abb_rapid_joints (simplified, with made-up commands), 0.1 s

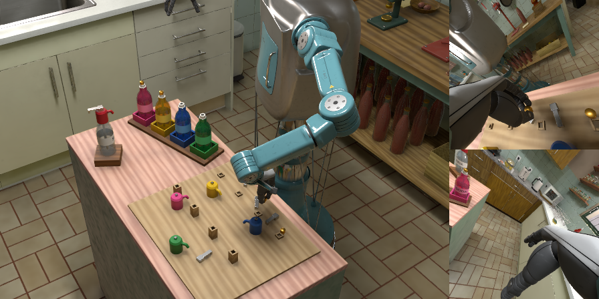R joints 27 122 -38 132 81 -30 39, 357 -425 1124, 0 0 -100, 100 0 0, 96, tips 15 -12 123, 21 106 124, 4 106 125. L joints 26 85 -46 87 114 -91 -134, 257 494 948, 0 1 -100, 62 78 1, 8, tips 15 -36 124, 24 -60 125, 6 -58 125. Torso joints 397. Base. Camera 609 1622 2098, -16 -76 -63, -98 20 0
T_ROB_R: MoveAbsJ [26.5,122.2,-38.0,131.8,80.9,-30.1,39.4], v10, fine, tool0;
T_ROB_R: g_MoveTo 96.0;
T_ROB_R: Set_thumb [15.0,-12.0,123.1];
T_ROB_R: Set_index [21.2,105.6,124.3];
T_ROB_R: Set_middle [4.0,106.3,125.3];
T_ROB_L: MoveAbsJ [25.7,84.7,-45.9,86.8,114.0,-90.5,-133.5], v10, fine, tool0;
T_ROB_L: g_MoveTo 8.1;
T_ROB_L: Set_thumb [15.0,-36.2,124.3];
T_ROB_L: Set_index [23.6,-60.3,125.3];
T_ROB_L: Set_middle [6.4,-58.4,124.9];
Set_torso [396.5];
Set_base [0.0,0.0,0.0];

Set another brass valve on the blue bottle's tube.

T_ROB_R: MoveAbsJ [26.5,122.2,-37.9,131.7,80.9,-30.1,39.4], v10, fine, tool0;
T_ROB_L: MoveAbsJ [28.8,84.4,-43.2,93.7,115.3,-91.6,-122.6], v300, fine, tool0;
T_ROB_L: g_MoveTo 0.0;
T_ROB_L: Set_thumb [15.3,-40.7,123.2];
T_ROB_L: Set_index [23.3,-57.1,124.5];
T_ROB_L: Set_middle [6.3,-57.4,124.4];
Set_base [-0.1,0.1,0.0];
